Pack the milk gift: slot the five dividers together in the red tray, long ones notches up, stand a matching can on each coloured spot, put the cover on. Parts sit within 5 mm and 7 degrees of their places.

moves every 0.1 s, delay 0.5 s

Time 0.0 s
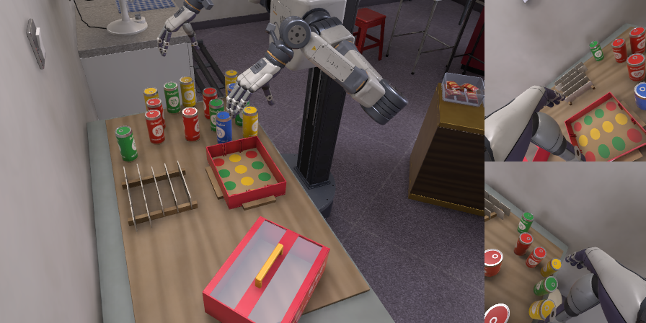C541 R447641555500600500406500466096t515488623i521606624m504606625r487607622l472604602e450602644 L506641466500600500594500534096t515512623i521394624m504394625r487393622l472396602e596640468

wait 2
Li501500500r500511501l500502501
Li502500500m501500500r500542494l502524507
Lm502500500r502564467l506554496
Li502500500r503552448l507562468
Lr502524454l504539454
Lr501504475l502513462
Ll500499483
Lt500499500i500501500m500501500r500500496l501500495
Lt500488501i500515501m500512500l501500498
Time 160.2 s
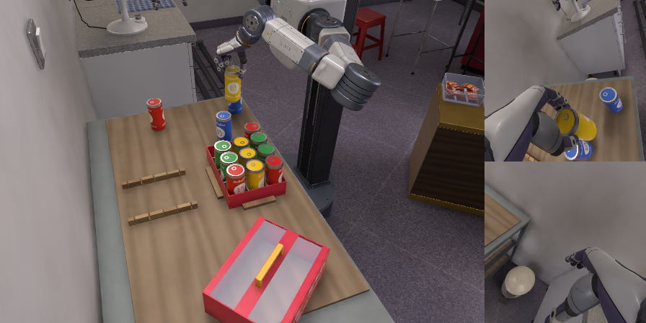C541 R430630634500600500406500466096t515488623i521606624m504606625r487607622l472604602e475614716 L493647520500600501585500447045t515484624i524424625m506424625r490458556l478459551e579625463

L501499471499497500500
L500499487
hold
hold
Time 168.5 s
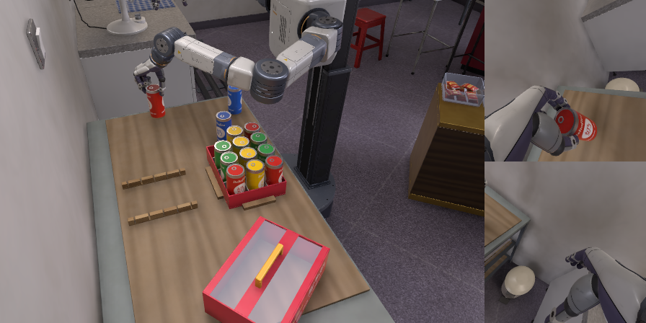C541 R429630634500600500406500466096t515488623i521606624m504606625r487607622l472604602e474614716 L427659527500600499590500457045t515484624i524424625m506424625r490460559l479460554e520627478

L542495464
L543498464t502480496r500498499l500499499
L543499464
L543499464e548499493
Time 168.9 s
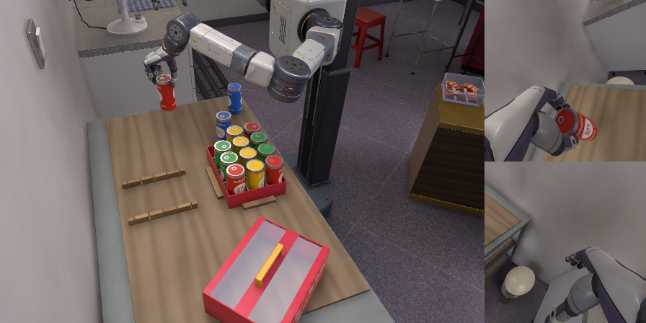C541 R429630634500600500406500466096t515488623i521606624m504606625r487607622l472604602e474615716 L442648514499600500590501457045t515484624i524424625m506424625r490459557l479459552e535624470

L543499464e550499495
L542499465e547499498
L536499470
L527499477
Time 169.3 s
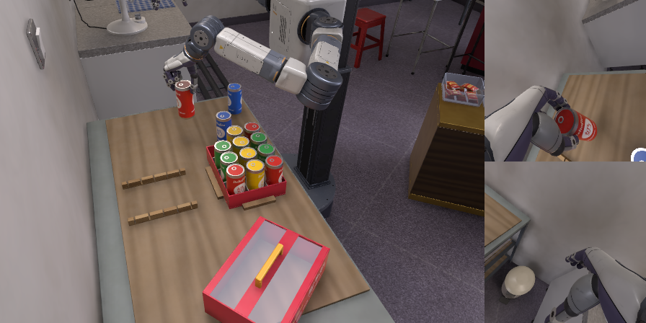C541 R429630634500600500406500466096t515488623i521606624m504606625r487607622l472604602e474615716 L460647499499600500590501457045t515484624i524424625m506424625r490458556l478458551e555626464

L515499488
hold
hold
hold
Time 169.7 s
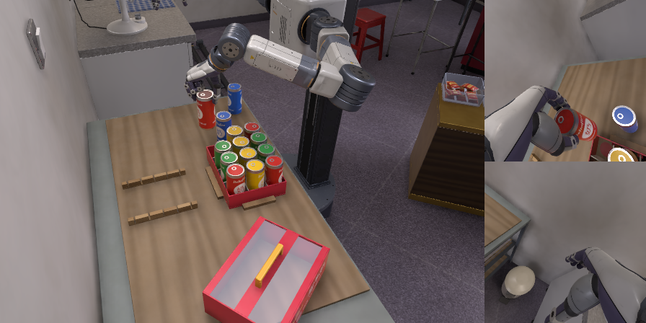C541 R430630634500600500406500466096t515488623i521606624m504606625r487607622l472604602e475614716 L476647485499600500590501457045t515484624i524424625m506424625r490457556l478458551e574625463

L500499500
L500506499
L500517499499500500500
L500530500
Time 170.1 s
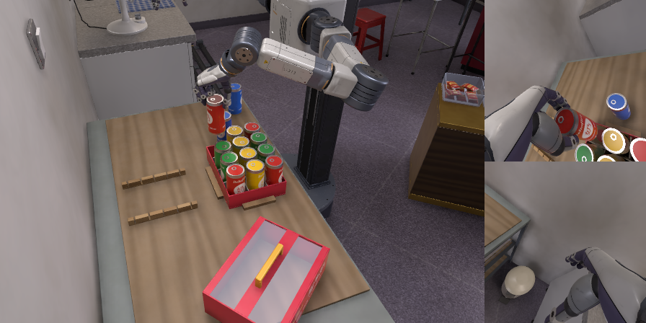C541 R429630634500600500406500466096t515488623i521606624m504606625r487607622l472604602e475614716 L480647482500600500590500457045t515484624i524424625m506424625r490457556l478458551e578625463

L500537500499500501500
L501536500
L501529500
L500521500
